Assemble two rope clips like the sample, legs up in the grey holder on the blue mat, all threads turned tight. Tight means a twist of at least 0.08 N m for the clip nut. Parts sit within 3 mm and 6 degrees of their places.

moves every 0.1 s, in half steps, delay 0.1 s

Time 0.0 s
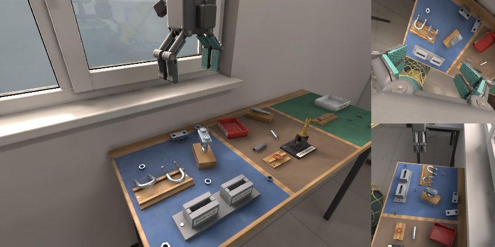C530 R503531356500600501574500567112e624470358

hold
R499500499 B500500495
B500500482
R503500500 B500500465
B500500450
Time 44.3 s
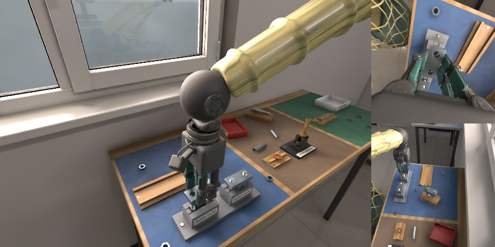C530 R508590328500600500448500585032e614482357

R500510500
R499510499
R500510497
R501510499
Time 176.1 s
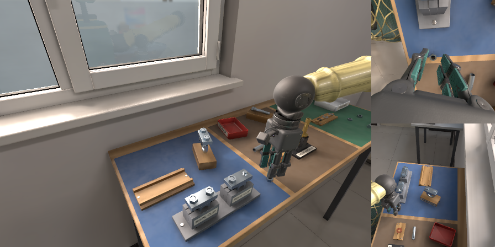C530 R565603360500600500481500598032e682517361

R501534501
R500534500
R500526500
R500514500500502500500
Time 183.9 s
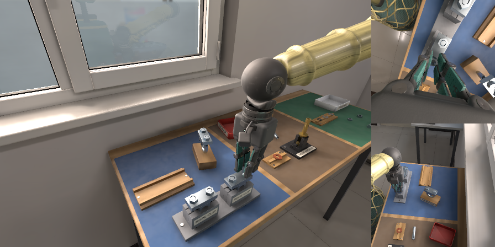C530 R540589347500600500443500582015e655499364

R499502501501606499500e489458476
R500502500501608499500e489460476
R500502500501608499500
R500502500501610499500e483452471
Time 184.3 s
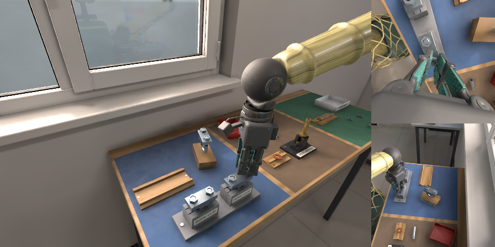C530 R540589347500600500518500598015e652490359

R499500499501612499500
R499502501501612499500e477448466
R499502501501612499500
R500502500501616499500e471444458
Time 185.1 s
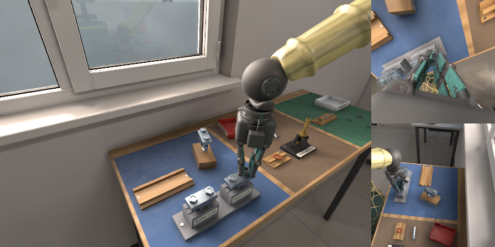C530 R540590347500600500596500471015e641467342

hold
R499500501
hold
hold
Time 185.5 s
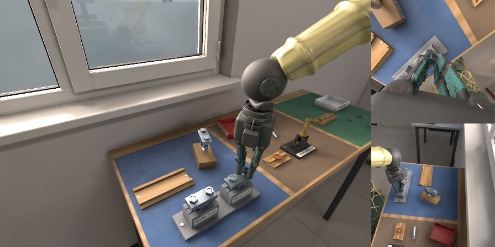C530 R540590347500600500589500454015e639464339

hold
hold
R499502499
R499502499501502501500
hold
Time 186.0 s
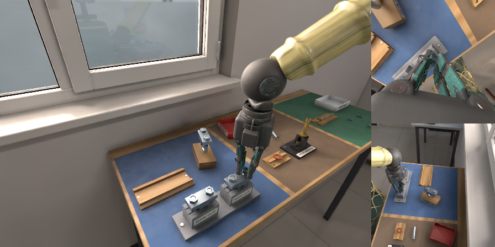C530 R540590347500600500589500454015e638464339

R500502500500500500500
R499502501500488500513
R497502500499446501500e523534534
R499502499499404501500e537558555
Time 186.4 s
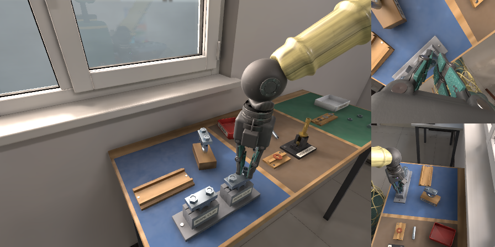C530 R540590347500600500590500456015e639464339

R501502501500386500500e538564556
R500500500500384500500
R499500499499386501500e529558542
R499500499499388501500e527558541
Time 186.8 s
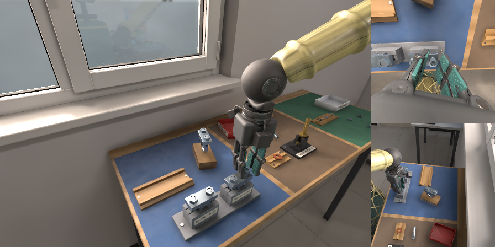C530 R540590347500600500595500532028e646476350

R500502500499390501500e523556537
R500500500500390500500e519550533
R499500499500390500500
R499500499500390500500e513544528
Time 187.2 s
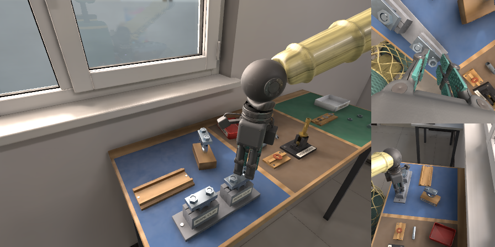C530 R540590347500600500541500591028e651488358

R500500500499392501500
R500500500499392501500e514544523
R499500499500392503500
R499500499500392500500e508540521
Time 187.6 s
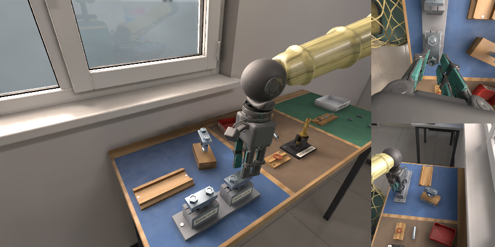C530 R540590347500600500462500593028e654497363

R500500500500392500500
R500502500500392500500e507540520
R499500499499392501500
R499500499499392501500e505536515
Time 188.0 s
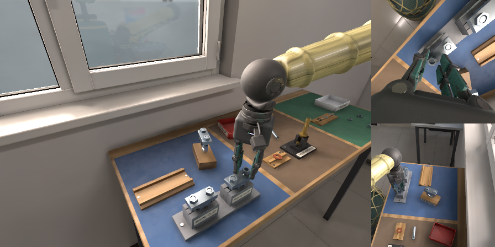C530 R540590347500600500407500537028e655506367

R500500500500392500500
R500500500500392500500e504534514
R499500499499394501500
R500502500499396501500e503532511
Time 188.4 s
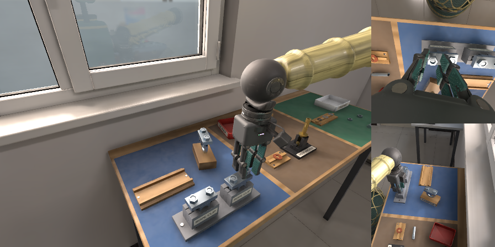C530 R540590347500600500409500459028e656513370

R500500500500396500500
R499500499500396500500e502530513
R499498499499396501500
R500500500499402501481e503526508
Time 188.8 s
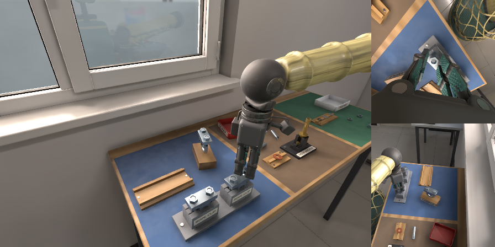C530 R540590347500600500464500407028e656519372

R500500500500466500500
R499500499501548499500e499492499
R499500499501594499500
R499500499500604500500e500476492
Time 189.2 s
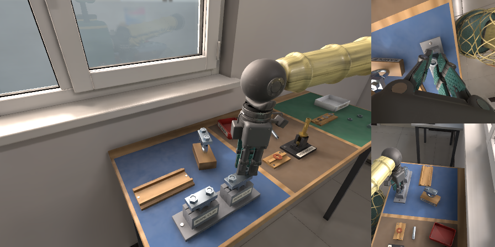C530 R540590347500600500486500401015e656521373

R500500500500604500500
R500500500501604499500e501472490
R499500499501604499500
R499500499501604499500e497470489
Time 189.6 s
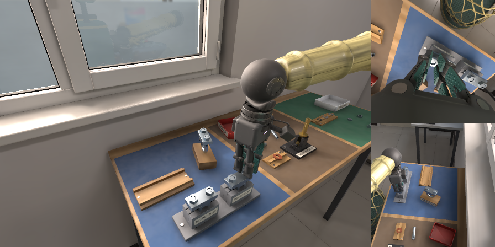C530 R540590347500600500421500439015e656515371

R499500499500606500500
R500500500500608500500e499468486
R500500500501608499500e496468486
R500500500501610499500
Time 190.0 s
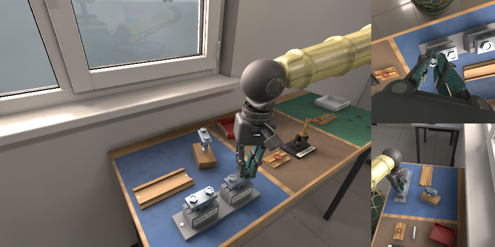C530 R540590347500600499401500513015e656508368

R499500499501610499500e494464483
R499500499501608499500
R497500500501608499500e491462483
R500500500500608500500
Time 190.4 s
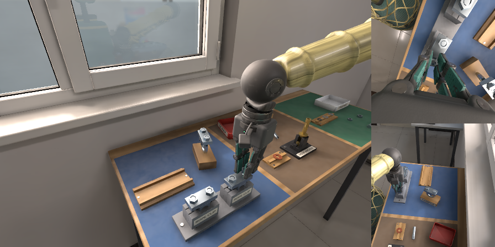C530 R540590347500600500441500581015e654500364

R500500500500608500500e490460478
R499500499501610499500e486458477
R497500500501608499500
R497500500501608499500e483452471
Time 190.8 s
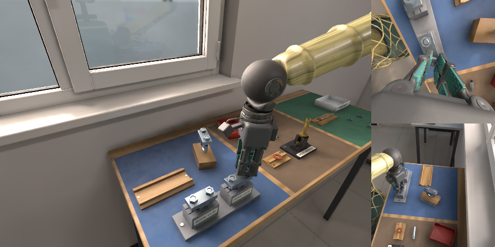C530 R540590347500600500518500598015e652491360

R500500500501610499500e483454471
R500500500501612499500
R500500500501614499500e475444462
R499500499501614499500
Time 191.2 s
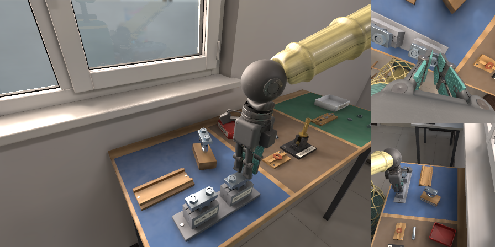C530 R540590347500600500584500554015e648481353

R500500500501614499500e468442455
R500500500501616499500e465442449
R500500500501592499500
R499500499500546500500
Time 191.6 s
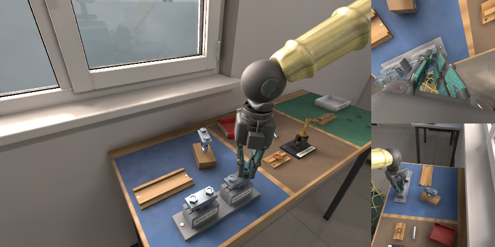C530 R540590347500600500596500473015e641468343

R497500500500512500500
hold
R500500500
R500500500501472501513e515518516
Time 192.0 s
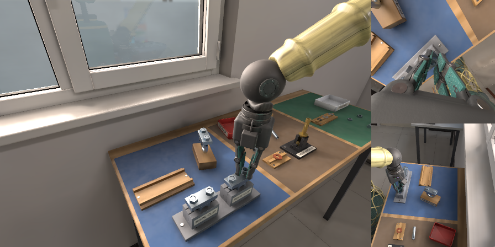C530 R539590347500600500589500454015e639465340

R500500500501426501500
R500500500499394501500e536558552
R500500500499386501500e537566555
R500500500500386500500e532562548
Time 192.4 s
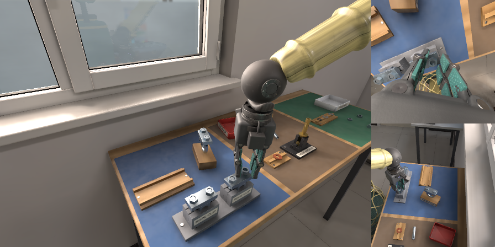C530 R539590347500600500600500498028e644472346

R500500500500386500500
R499500499500386500500e523554537
R499500499499390501500
R500502500499392501500e517550532
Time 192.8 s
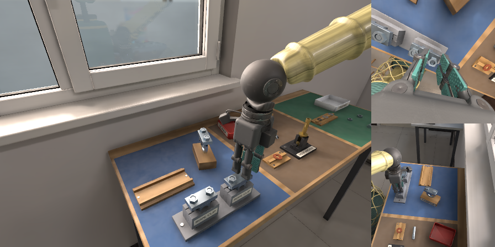C530 R539590347500600500568500574028e650484355

R500500500500392500500e514548529
R499500499500392500500
R499500499499392501500e512544522
R500500500499390501500
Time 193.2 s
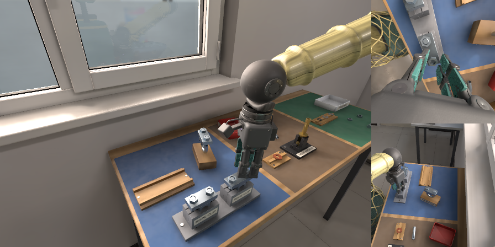C530 R539590347500600500494500600028e653494361

R500500500500390500500e510542522
R500500500500392500500
R499500499499392501500e508538518
R499500499499392501500
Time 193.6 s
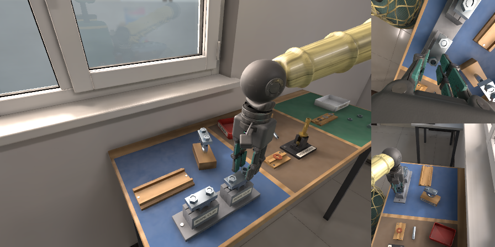C530 R540590347500600500423500564028e655503366

R500500500500392500500e504536517
R500500500500392500500
R500500500499392501500e506536514
R500500500499394501500
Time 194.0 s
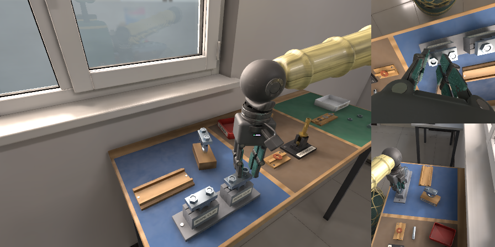C530 R540590347501600500401501489028e655510369

R500500500499396501500e503532511
R499500499501396501500
R500502500500396500500e501530511
R499500499500396500500
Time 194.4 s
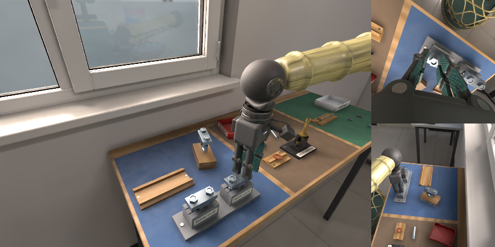C530 R540590347500600500437500422028e656517371

R500500500499396501500e499532510
R500498500499422501481
R500500500500500500500
R499500499501570499500e497482494
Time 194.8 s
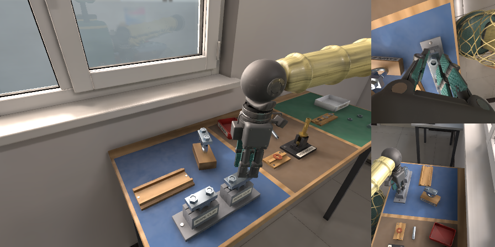C530 R540590347500600500502500400025e657523373

R499500499501600499500
R500500500500604500500e500476492
R500500500500604500500
R499500499500604500504e497472489
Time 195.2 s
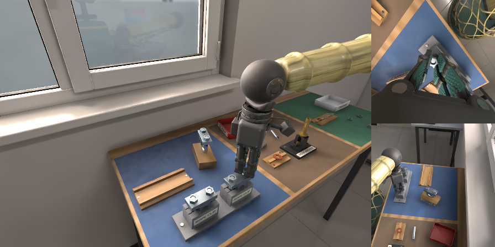C530 R540590347500600500444500417015e656518372

R499500499501604499500e498474490
R499500499501604499500
R499500499500604500500e498468487
R499500499501606499500e499470489
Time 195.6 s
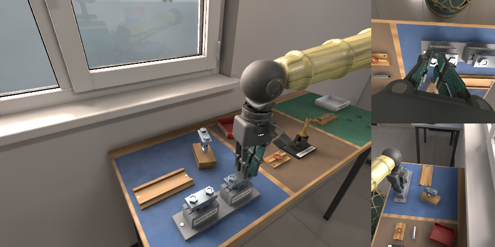C530 R540590347500600500402500480015e656511369

R500500500501606499500
R499500501501608499500e495466485
R499500499501610499500
R499500499501610499500e494464483
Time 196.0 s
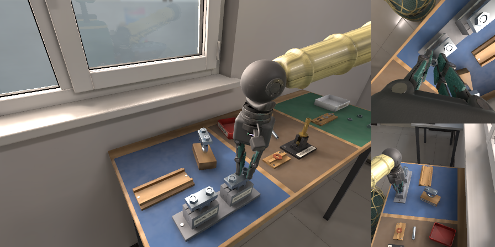C530 R540590347500600500417500556015e655504366

R499500499503608500500
R500500500500608500500e493462480
R500500500500608500500e492462479
R499500501501608499500e488458478
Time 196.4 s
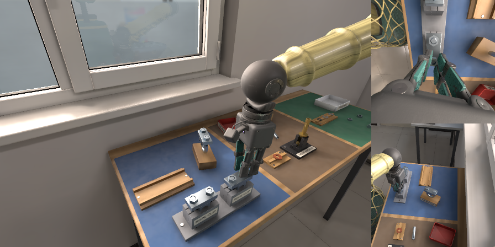C530 R540590347500600500483500599015e653496362

R499500499501608499500
R499500499501608499500e483452471
R499500499501610499500e482454470
R499500501501610499500
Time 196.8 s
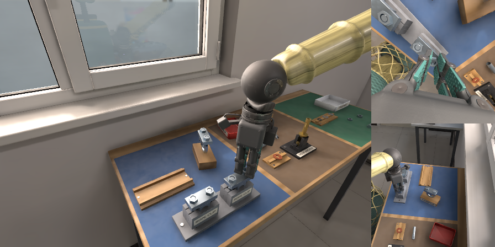C530 R540590346500600500559500581015e650486357

R500500500501610499500e476448464
R499500499501612499500
R500500500500614500500e468444455
R500500500501616499500e466444451
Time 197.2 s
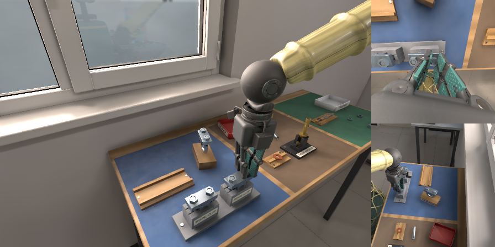C530 R539590346500600500599500511015e645475349

R500500500501584499500
R499500501500536500500
R499500501500508500500
hold
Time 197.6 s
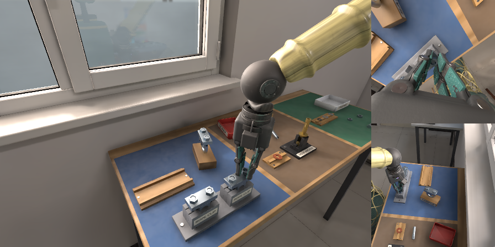C530 R539590347500600500589500454015e640467342

R499500499
R499498499500498500513
R500496500
R500492500500490500500
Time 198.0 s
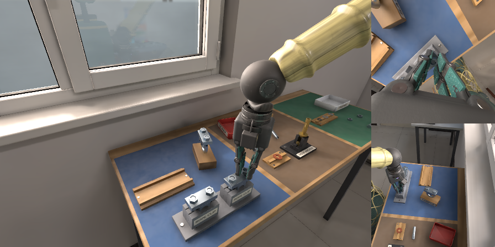C530 R539590347500600500589500454019e640467341

R499492499501448501500e521526524
R499496499501404501500e535552545
R501502501499388501500
R501502501497388500500e531560547
